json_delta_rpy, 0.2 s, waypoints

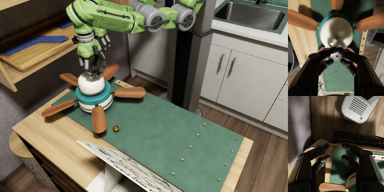R 463 -156 138, 0 0 -100, -45 89 0, 31, tips 18 -24 146, 18 23 146, -18 23 146, -18 -23 146. L 641 150 240, 0 1 -100, -96 -27 0, 0, tips 19 9 144, 18 -4 145, -18 -14 146, -18 20 147. Base. Camera 888 878 786, -41 -59 -69, -81 59 -3

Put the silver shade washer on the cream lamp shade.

{"right": {"thumb": {"thumb_x": 0.0, "thumb_y": -0.1, "thumb_z": 0.0}, "index": {"index_x": 0.0, "index_y": 0.1, "index_z": -0.1}, "middle": {"middle_x": 0.0, "middle_y": -0.3, "middle_z": 0.1}, "ring": {"ring_x": 0.0, "ring_y": 0.0, "ring_z": -0.1}}, "left": {"position": {"x": 4.7, "y": -16.9, "z": 0.2}, "rotation": {"roll": -0.3, "pitch": 0.0, "yaw": 0.0}, "thumb": {"thumb_x": 0.0, "thumb_y": -3.1, "thumb_z": -1.5}, "index": {"index_x": 0.0, "index_y": 10.4, "index_z": -5.4}, "middle": {"middle_x": 0.0, "middle_y": 10.5, "middle_z": -4.5}, "ring": {"ring_x": 0.0, "ring_y": -16.5, "ring_z": -6.0}}, "base": {"forward": -0.1, "left": 0.0, "turn_left": 0.0}}
